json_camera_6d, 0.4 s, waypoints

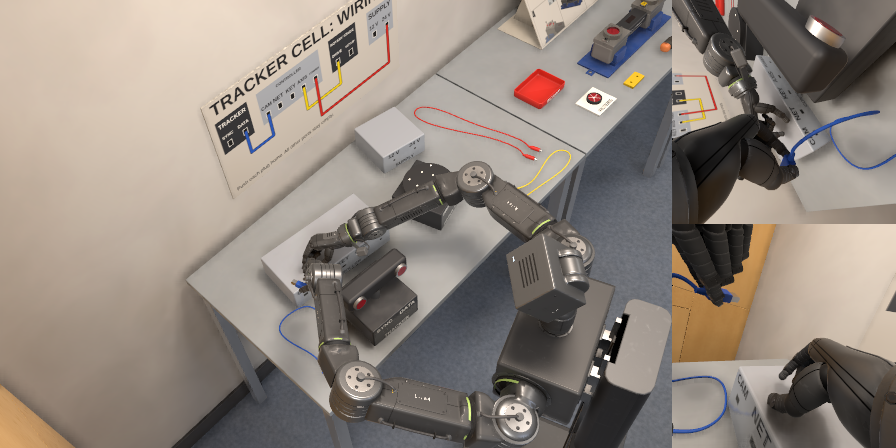R -65 113 1886, -39 80 46, -92 -34 -19, 12, tips 13 22 104, 12 57 106, 5 36 62, -8 34 55, -18 33 50. L -78 156 1756, -60 43 68, -44 53 -73, 4, tips 13 -27 104, 13 -50 106, 6 -38 53, -9 -36 47, -18 -35 43. Base. Camera 1663, -11 -60 -79
{"right": {"position": [-0.065, 0.113, 1.886], "rotation": [-0.001, 0.496, -0.868, -0.921, -0.338, -0.192], "gripper": 0.012, "thumb": [0.013, 0.022, 0.104], "index": [0.012, 0.057, 0.106], "middle": [0.005, 0.036, 0.062], "ring": [-0.008, 0.034, 0.055], "little": [-0.018, 0.033, 0.050]}, "left": {"position": [-0.078, 0.156, 1.756], "rotation": [0.673, 0.729, 0.125, -0.438, 0.529, -0.727], "gripper": 0.004, "thumb": [0.013, -0.027, 0.104], "index": [0.013, -0.050, 0.106], "middle": [0.006, -0.038, 0.053], "ring": [-0.009, -0.036, 0.047], "little": [-0.018, -0.035, 0.043]}, "base": [0.000, 0.000, 0.000]}

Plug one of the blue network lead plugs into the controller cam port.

{"right": {"position": [-0.065, 0.113, 1.886], "rotation": [-0.001, 0.496, -0.868, -0.922, -0.337, -0.191], "gripper": 0.011, "thumb": [0.013, 0.022, 0.104], "index": [0.012, 0.056, 0.106], "middle": [0.005, 0.036, 0.062], "ring": [-0.008, 0.034, 0.054], "little": [-0.018, 0.032, 0.049]}, "left": {"position": [-0.068, 0.194, 1.835], "rotation": [0.600, 0.800, 0.016, -0.747, 0.568, -0.345], "gripper": 0.000, "thumb": [0.015, -0.047, 0.097], "index": [0.017, -0.029, 0.097], "middle": [0.005, -0.038, 0.053], "ring": [-0.009, -0.036, 0.046], "little": [-0.018, -0.035, 0.043]}, "base": [0.000, 0.000, 0.000]}
